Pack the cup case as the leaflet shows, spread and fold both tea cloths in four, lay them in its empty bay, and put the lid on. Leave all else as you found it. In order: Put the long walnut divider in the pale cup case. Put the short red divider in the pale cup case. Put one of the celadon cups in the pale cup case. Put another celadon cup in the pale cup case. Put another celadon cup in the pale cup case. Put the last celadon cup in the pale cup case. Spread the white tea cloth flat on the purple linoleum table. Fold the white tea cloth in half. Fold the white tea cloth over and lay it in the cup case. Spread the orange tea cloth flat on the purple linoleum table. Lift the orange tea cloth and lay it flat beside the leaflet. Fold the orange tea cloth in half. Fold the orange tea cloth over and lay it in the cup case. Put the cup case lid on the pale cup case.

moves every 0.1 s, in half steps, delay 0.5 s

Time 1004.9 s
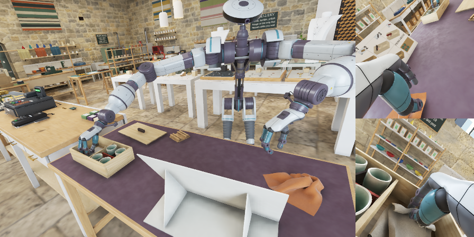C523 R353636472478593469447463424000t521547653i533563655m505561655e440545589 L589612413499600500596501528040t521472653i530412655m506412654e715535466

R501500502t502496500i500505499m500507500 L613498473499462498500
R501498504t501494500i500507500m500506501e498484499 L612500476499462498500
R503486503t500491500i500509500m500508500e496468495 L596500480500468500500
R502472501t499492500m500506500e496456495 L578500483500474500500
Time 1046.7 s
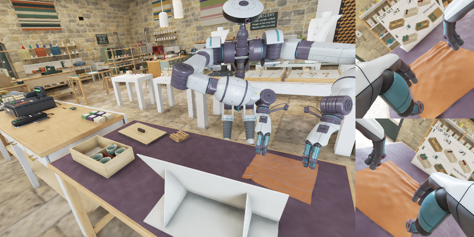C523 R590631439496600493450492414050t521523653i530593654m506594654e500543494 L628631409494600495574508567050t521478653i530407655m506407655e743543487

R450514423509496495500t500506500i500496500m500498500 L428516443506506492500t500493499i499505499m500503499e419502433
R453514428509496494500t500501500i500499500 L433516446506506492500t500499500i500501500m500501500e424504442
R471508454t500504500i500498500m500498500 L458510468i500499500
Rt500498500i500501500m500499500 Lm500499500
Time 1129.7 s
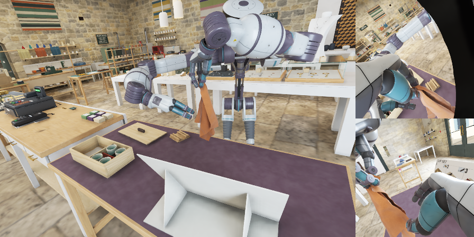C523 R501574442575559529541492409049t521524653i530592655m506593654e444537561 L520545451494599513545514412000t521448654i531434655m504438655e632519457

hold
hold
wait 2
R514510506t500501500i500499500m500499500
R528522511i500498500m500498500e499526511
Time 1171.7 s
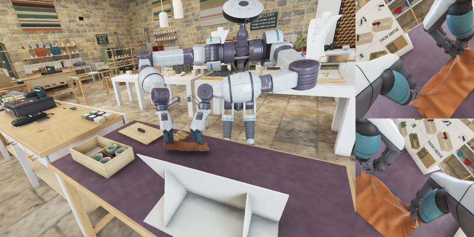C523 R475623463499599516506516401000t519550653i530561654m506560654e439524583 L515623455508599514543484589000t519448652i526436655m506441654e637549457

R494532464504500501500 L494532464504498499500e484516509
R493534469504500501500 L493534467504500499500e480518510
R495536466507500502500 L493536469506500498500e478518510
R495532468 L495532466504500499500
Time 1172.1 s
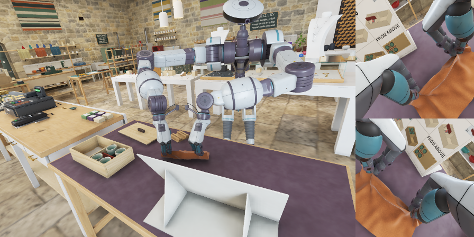C523 R472630447499598521506521402000t519550653i530561654m506560654e443523564 L512629440510598519542478588000t519448652i526436655m506441654e633552458

R498520478502500501500 L496522478
L498510492500500500500
Rt506526489
L501498504
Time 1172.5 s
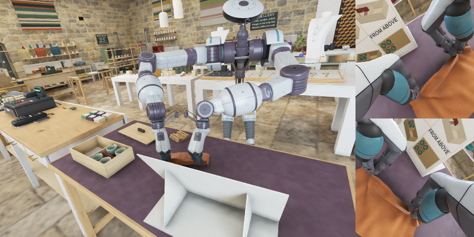C523 R471636440499597525506525403000t519550653i530561654m506560654e447526553 L510636433512597523542474587000t519448652i526436655m506441654e629555460

hold
hold
R501502498 L501502498
R501500498 L503502497
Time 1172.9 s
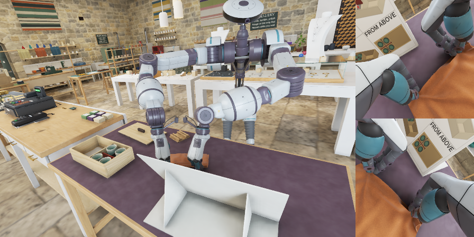C523 R470640436498596528506528404000t519553653i530561654m506559653e450528546 L510640429512596525542472587000t519448652i526436655m506441654e626557462

hold
hold
R502500499
hold
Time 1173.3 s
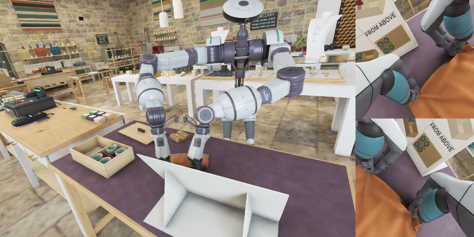C523 R470640437498596527506527404000t519553653i530561654m506559654e450528546 L510640429512596525542473587000t519448652i526436655m506441654e626557462

Rt505524490i498485493m501495496 Lt505477491i503518493m500505497
Rt504509496i499497498m500505500 Lt504491496i503506497m500494500
Rt503489501i501511501m499519504 Lt502509500i501491500m499480504
Rt504485501i502518501m500519501 Lt501515501i500489499m500480501
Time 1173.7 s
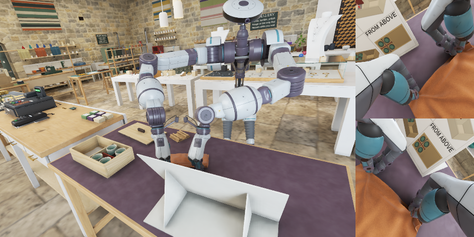C523 R470640437498596527506527404000t519553653i530561654m506559654e450528546 L510640429512596525542473587000t519448652i526436655m506441654e627557462

Rt503483502i501514501 Lt501517501i501486500
Rt500490500i500510499m500506498 Lt500511501i501490500m500491499
Ri501505499 Li501492501m500494500
L499502498i500494501
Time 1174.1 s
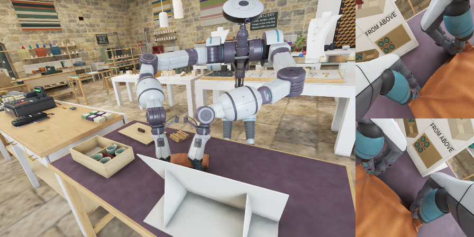C523 R471640436498596527506527404000t518553652i528564655m506562654e450528546 L510640429512596525542473587000t521447652i529435655m506438653e627557462

Rt500499500 L499502498i500494501
Li500494501
R498496492 L500498492i500494501
R494484479i500500501 L499486480
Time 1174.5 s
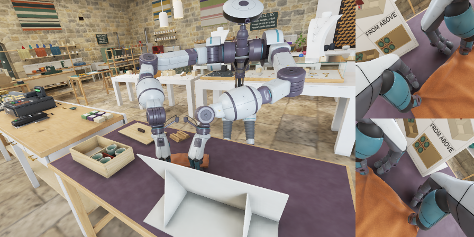C523 R471640436498596527506527404023t521536653i530579655m506580654e450528546 L510640429512596525542473587022t521464653i530423654m506420654e627557462

R493464475498500499500 L503466472498500501500i500495501m500501500
R498442484489502499500 L511440480491500505500i500501500m500502500
R504440499485508500500t500497500i500503500m500504500 L530430504485504506500i500503500e560460475
R510460508488522503500t500493500i500507499m500507500 L550436540486516508500e592462473
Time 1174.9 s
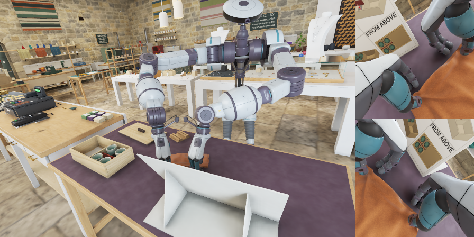C523 R471640436498596527506527404025t521535653i530581654m506581654e450528546 L510639429512596525542473587026t521465653i530421654m506417654e627557462

R511484509495534504500t500490500i500510499m500510500 L569454564489524507500i500502500e612474476
R512498505497538505500t500490500i500509500m500509500 L580468572492528508500e620484484
R511500503497540505500 L583474575494528508500e618488491
R512500505495540505500 L581472575493528506500e613486496
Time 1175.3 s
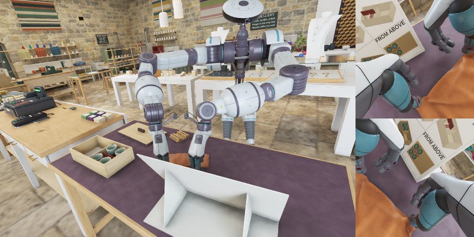C523 R470632432499597523505523403026t521535653i530581655m506581654e450527547 L511631424510597521542477588027t521465653i530416655m506418654e628554461

R511500509497538505500 L580472580493528506500e608486500
R513500511497538503500 L580472582493528506500e605486506
R515498508497538503500 L584472579493528506500e605486511
R517500510497540505500 L583472577493528506500e604486515
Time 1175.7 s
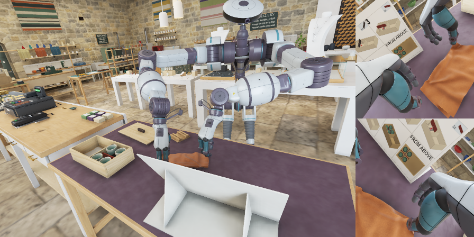C523 R472628434501598519482518403047t521525653i530591654m505592654e448523550 L525622436506599510557488581026t521465653i530419655m506419654e649548455

R517504510497540505500 L569482562497524505500e585490516
R517502510495538505500 L536488534
R515502510497538505500 L509496510502504499500
R515508510499538504500e515500471
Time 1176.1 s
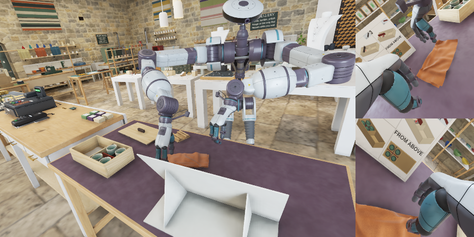C523 R475628435504599515456515412050t521523653i530592655m505593654e448522550 L542616452503600503572496569026t521465653i530419655m506419654e672545455

R515504508497538505500e516498469
R519500509497538505500e518500468
R520500511497540505500e518504468
R520500511497540505500e518504468
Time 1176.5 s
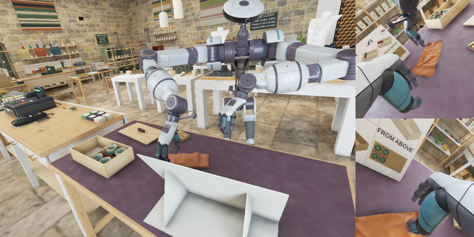C523 R478627437504599511433511427050t521523653i530592655m505593654e450522547 L553612462499600499581501559026t521465653i530419655m506419654e689543457

R518504512499538504500e520508466
R519502509499538504500e520506468
R517500508497538505500e522506467 L499500498
R519502509497538505500e522508467
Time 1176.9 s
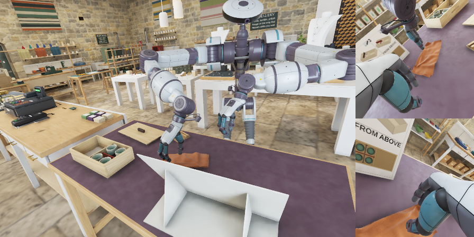C523 R481628439504600508415507448050t521523653i530592655m505593654e452523542 L553612461500600500581500559026t521465653i530419655m506419654e688543457

R520504511499540504500e522510467
R519502509499540504500e524510466
R519502509497538505500e521510471
R519502509497538503500e521512471
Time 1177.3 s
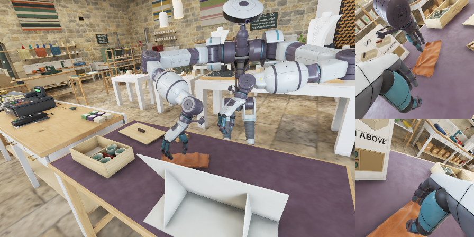C523 R485628441503600504404504474050t521523653i530592655m505593654e456524536 L553612461500600500581500559026t521465653i530419655m506419654e688543457

R515504510499532502500
hold
hold
hold
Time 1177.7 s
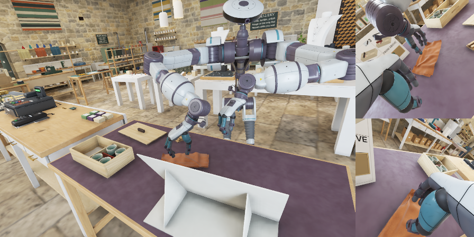C523 R489629443500600501400500501050t521523653i530592655m505593654e460526529 L553612461500600500581500559026t521465653i530419655m506419654e688543457

hold
hold
R498520507500498500500
R495540514500494500500
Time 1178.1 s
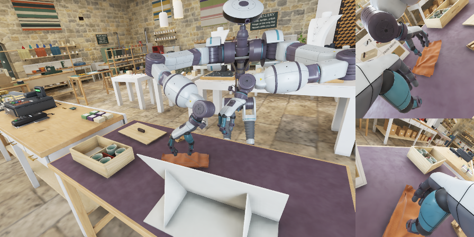C523 R491629444499600500402499519050t521523653i530592655m505593654e463528525 L553612461500600500581500559026t521465653i530419655m506419654e688543457

R494554516500494500500
R496546509500496500500
R499534502e505512496
R500524500e505506495
R500512500
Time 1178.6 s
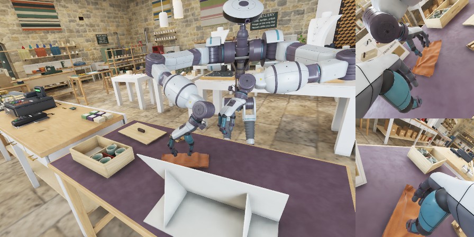C523 R491632445499600500402499518050t521523653i530592655m505593654e463528525 L553612461500600500581500559026t521465653i530419655m506419654e688543457

hold
hold
hold
R500504500i500501500
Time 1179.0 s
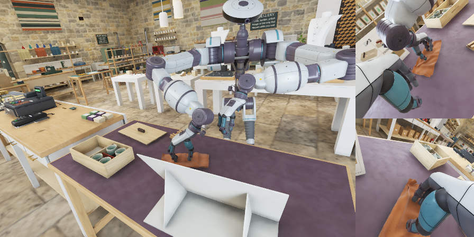C523 R490640446499600500401499515050t521523653i530592655m505593654e462533526 L553612461500600500581500559026t521465653i530419655m506419654e688543457

hold
hold
R498506501t500502500i500498500m500498500
Rt500505500i500495500m500495500
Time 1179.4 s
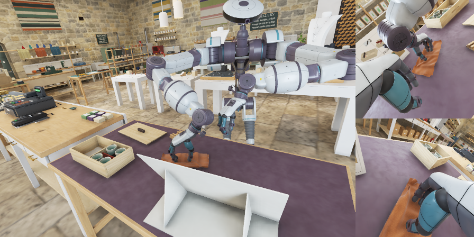C523 R490641446499600500401499515050t521523653i530592655m505593654e463533526 L553612462500600500581500559026t521465653i530419655m506419654e688543457

hold
Ri500495500m500495500
Rt500504500i500495500m500495500
Rt500504500i500495500m500495500
Rt500505500i500494500m500495500
Rt500505500i500494500m500495500
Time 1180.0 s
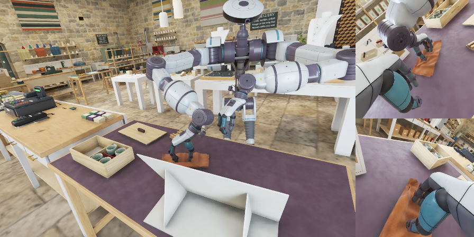C523 R490641446499600500401499515046t521524653i530590655m506590654e463533526 L553612462500600500581500559026t521465653i530419655m506419654e688543457

Rt500505500i500494500m500495500
Rt501506500i500494500m500495500
Rt501506500i500494500m500495500
Rt501506500i500494500m500495500
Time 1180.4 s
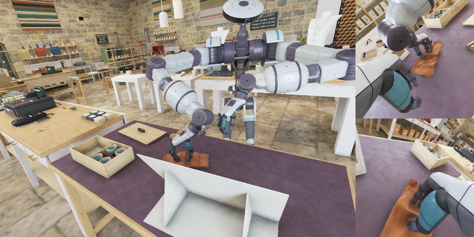C523 R490641446499600500401499515038t521527653i530585655m506584654e463533526 L553612462500600500581500559026t521465653i530419655m506419654e688543457

Rt500506500i500494500m500495500
Rt500507499i500493499m500495500
Rt500507499i500493499m500495500
Rt500507500i500494500m500495500
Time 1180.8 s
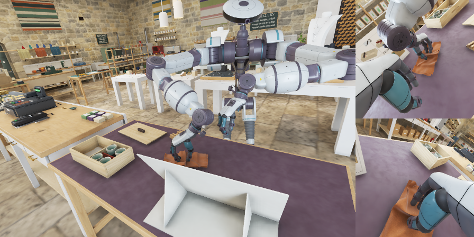C523 R490641446499600500401499515027t521531654i530578655m506578654e463533526 L553612462500600500581500559026t521465653i530419655m506419654e688543457

Ri500495500m500495500
Rt501506500i500494500m500495500
Rt501502500i500493499m500494500
Rm500494500
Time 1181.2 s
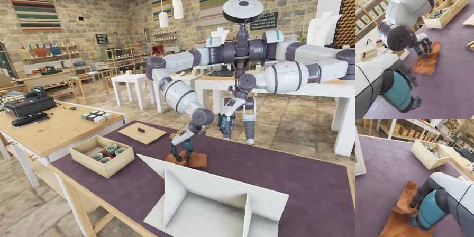C523 R490641446499600500401499515015t521536653i530570655m506572654e463533526 L553612462500600500581500559026t521465653i530419655m506419654e688543457

Rt501505499m500499500
Rt502516496i499489496m501497498
Rt503527492i498483493m501494496
Rt504532488i498479490m501492495
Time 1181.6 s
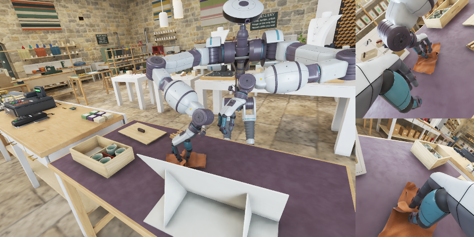C523 R490641446499600500401499515006t521540654i530566656m506566655e463533526 L553612462500600500581500559026t521465653i530419655m506419654e688543457

Ri498479491
Rt505530489
R498502501
R498490501m500490496
R498476501
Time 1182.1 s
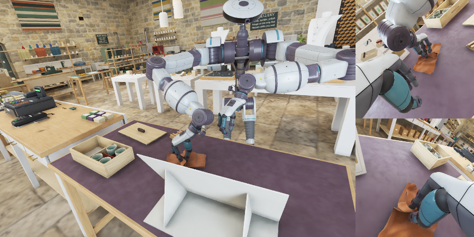C523 R490641446499600500401499515001t520542654i530563655m506563654e463533526 L553612462500600500581500559026t521465653i530419655m506419654e688543457

R500462500m501490495
R502454501t505531489e494474508
R502448501e494470508
R500448500m501490495e494470508
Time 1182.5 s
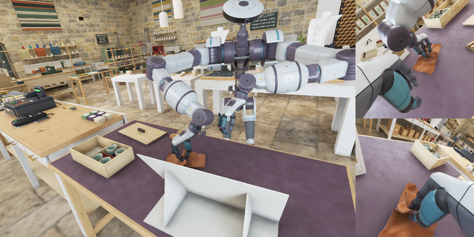C523 R490641446499600500401499515000t520542654i530561654m506564654e463533526 L553612462500600500581500559026t521465653i530419655m506419654e688543457

R500468500
hold
hold
hold
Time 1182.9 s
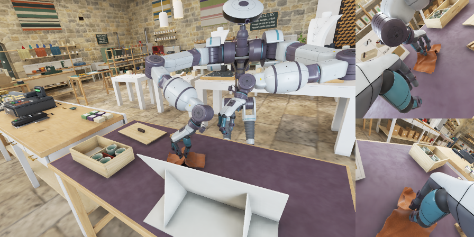C523 R490634447499600500401499515000t520542654i530561654m506564655e461530527 L553612461500600500581500559026t521465653i530419655m506419654e688543457

hold
hold
R501500502
hold
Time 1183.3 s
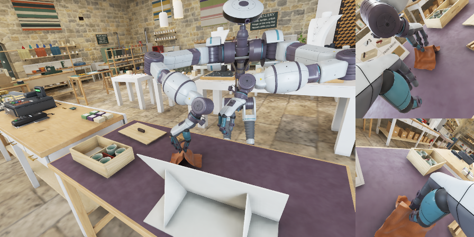C523 R490627446499600500401499515000t520542654i530561654m507564655e461526528 L553612461500600500581500559026t521465653i530419655m506419654e688543457

hold
R500494500500498500500
R506462500500496500500
R513424501499494498500
R516402500499494498500e494452514
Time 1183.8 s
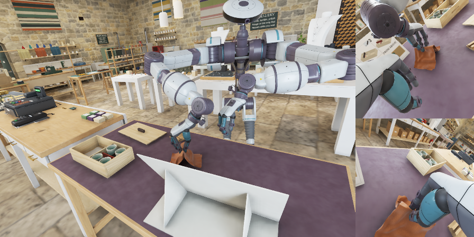C523 R490627447499600500401499515000t520542654i530561654m507564655e461526528 L553612461500600500581500559026t521465653i530419655m506419654e688543457

R513410501501494498500e494454514
R492452500500494494500e487476522
R465504501501496487500e473504538
R441544504500498484500e470518543
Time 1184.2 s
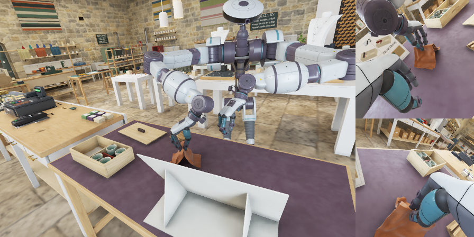C523 R491622447499600500401499513000t520542654i530561654m507564655e460525529 L553613461500600500581500559026t521465653i530419655m506419654e688543457

R429560505500500484500
R421554505498500486500
R415544507496500486500
R411536508496500486500e471518554
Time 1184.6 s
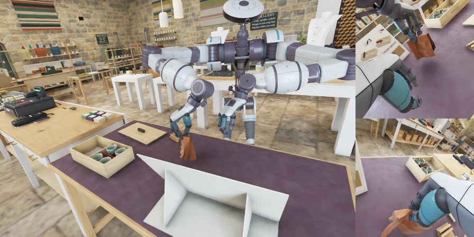C523 R492608447502600500400502509000t520542654i530561654m507564655e458517533 L553612462500600500581500559026t521465653i530419655m506419654e688543457

R407532507498500486500e476514548
R407530507498500486500e480514541
R408534506499500488500e482516540
R421536505497500488500e487518528
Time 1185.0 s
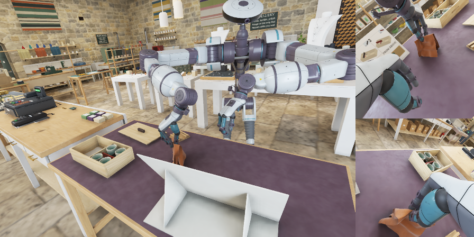C523 R478618448513599500401513509000t520542654i530561654m507564655e452522542 L553613461500600500581500559026t521465653i530419655m506419654e688543457

R435536503497500490500
R447536504497500490500
R455538504498500492500
R457540503498500492500
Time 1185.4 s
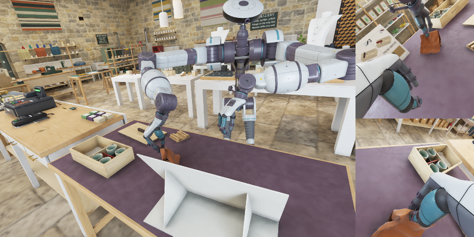C523 R460625449523597499403523508000t520542654i530561654m507564655e448525551 L553612461500600500581500559026t521465653i530419655m506419654e688543457

R461538502498500492500
R476526502
hold
R500500500
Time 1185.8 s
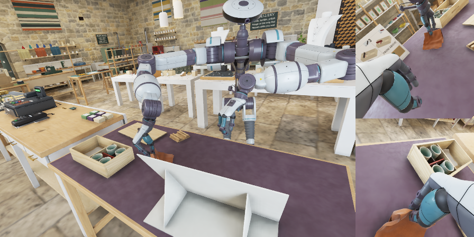C523 R447632450530595498405530508000t520542654i530561654m507564655e446529556 L553612461500600500581500559026t521465653i530419655m506419654e688543457

hold
hold
R516468500501502510500e500478500
R531434498502502522500e501464496
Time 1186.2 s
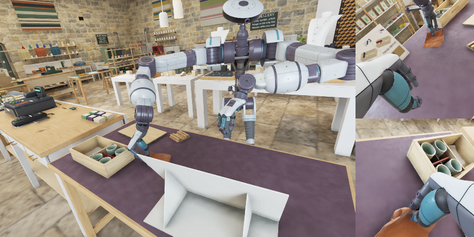C523 R441639451534594497406534508000t520542654i530561654m507564655e445533557 L553613461500600500581500559026t521465653i530419655m506419654e688543457

R540410495502500529500e502458493
R539414500502498529500e504462491
R531416498501488527500e503462495
R522418496502478524500e501464502
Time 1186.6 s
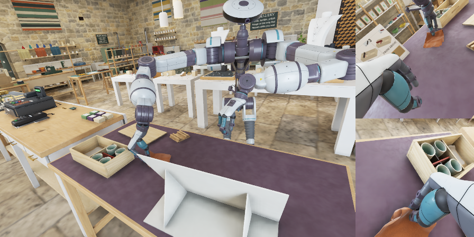C523 R441639451533594497406534508000t520542654i530561654m507564655e445533557 L553612461500600500581500559026t521465653i530419655m506419654e688543457

R514422498502472522500e496468516
R512428499501472518500e495472518
R508452500499482513500
hold
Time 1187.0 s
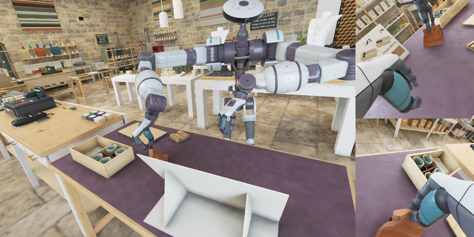C523 R447622451515599497401515508000t520542654i530561654m507564655e445525556 L553612461500600500581500559026t521465653i530419655m506419654e688543457

hold
hold
hold
hold
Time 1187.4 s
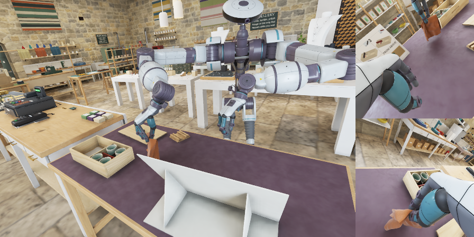C523 R450607450501600500401501489000t520542654i530561654m507565655e445519559 L553612461500600500581500559026t521465653i530419655m506419654e688543457

R501498502
hold
hold
hold
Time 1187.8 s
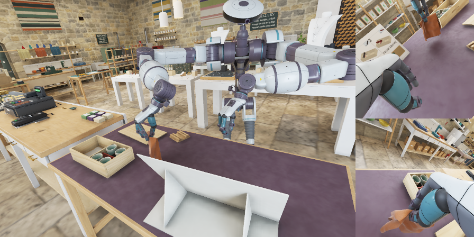C523 R450606450499600500401499488000t520542654i530561654m507565655e445518559 L553613461500600500581500559026t521465653i530419655m506419654e688543457

hold
hold
R500500500
hold
